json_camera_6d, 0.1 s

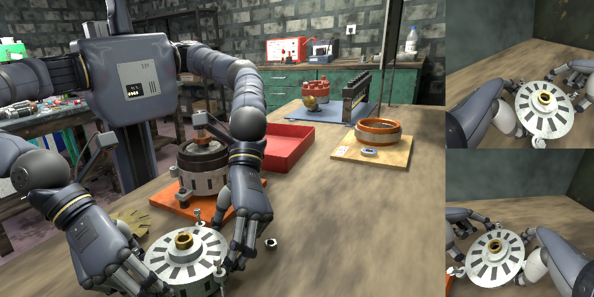R -100 184 417, 58 64 50, 40 31 -86, 71, tips 0 5 122, 23 95 125, 6 86 125, -10 41 59, -21 40 54. L -6 159 451, -43 89 13, -40 -31 86, 74, tips 3 -1 123, 22 -95 125, 6 -86 125, -10 -41 62, -22 -40 56. Camera 345, -9 -92 -37
{"right": {"position": [-0.100, 0.184, 0.417], "rotation": [0.708, -0.702, 0.082, 0.403, 0.306, -0.863], "gripper": 0.071, "thumb": [0.000, 0.005, 0.122], "index": [0.023, 0.095, 0.125], "middle": [0.006, 0.086, 0.125], "ring": [-0.010, 0.041, 0.059], "little": [-0.021, 0.040, 0.054]}, "left": {"position": [-0.006, 0.159, 0.451], "rotation": [-0.811, -0.317, -0.491, -0.399, -0.314, 0.861], "gripper": 0.074, "thumb": [0.003, -0.001, 0.123], "index": [0.022, -0.095, 0.125], "middle": [0.006, -0.086, 0.125], "ring": [-0.010, -0.041, 0.062], "little": [-0.022, -0.040, 0.056]}}

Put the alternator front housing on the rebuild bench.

{"right": {"position": [-0.106, 0.185, 0.415], "rotation": [0.703, -0.707, 0.075, 0.401, 0.307, -0.863], "gripper": 0.056, "thumb": [0.015, 0.015, 0.124], "index": [0.024, 0.087, 0.125], "middle": [0.006, 0.084, 0.124], "ring": [-0.011, 0.042, 0.060], "little": [-0.021, 0.040, 0.054]}, "left": {"position": [-0.001, 0.158, 0.454], "rotation": [-0.808, -0.328, -0.490, -0.400, -0.307, 0.864], "gripper": 0.061, "thumb": [0.014, -0.011, 0.125], "index": [0.024, -0.087, 0.126], "middle": [0.006, -0.085, 0.125], "ring": [-0.010, -0.041, 0.063], "little": [-0.021, -0.040, 0.055]}}
